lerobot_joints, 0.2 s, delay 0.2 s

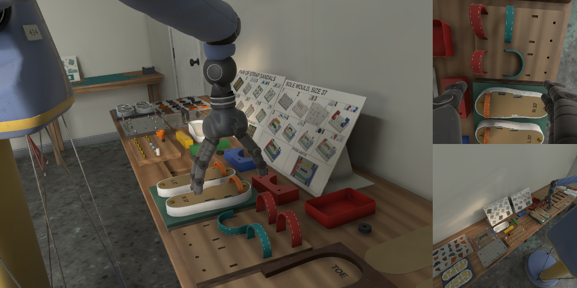R joints 96 50 -112 118 -73 -6 -40, 643 -289 102, 1 -1 -100, -96 -28 0, 152, tips 0 -89 177, 15 88 179, -15 89 178. Torso joints 784. Base. Camera 589 -1138 474, 3 95 -32, 99 -6 -9
{"j1.pos": 95.7, "j2.pos": 50.4, "j3.pos": -111.8, "j4.pos": 117.9, "j5.pos": -73.3, "j6.pos": -5.6, "j7.pos": -40.0, "grip.pos": 100, "thumb_x.pos": 0.0, "thumb_y.pos": -89.3, "thumb_z.pos": 177.3, "index_x.pos": 15.2, "index_y.pos": 88.5, "index_z.pos": 178.7, "middle_x.pos": -15.2, "middle_y.pos": 88.7, "middle_z.pos": 178.4, "t1.pos": 783.7, "forward.pos": 0.0, "left.pos": 0.0, "turn_left.pos": 0.0}

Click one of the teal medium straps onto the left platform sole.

{"j1.pos": 94.8, "j2.pos": 53.8, "j3.pos": -110.6, "j4.pos": 121.3, "j5.pos": -71.0, "j6.pos": -9.8, "j7.pos": -30.3, "grip.pos": 80, "thumb_x.pos": 0.0, "thumb_y.pos": -73.8, "thumb_z.pos": 177.1, "index_x.pos": 15.2, "index_y.pos": 68.7, "index_z.pos": 178.6, "middle_x.pos": -15.2, "middle_y.pos": 68.2, "middle_z.pos": 178.5, "t1.pos": 783.7, "forward.pos": 0.0, "left.pos": -0.1, "turn_left.pos": 0.0}
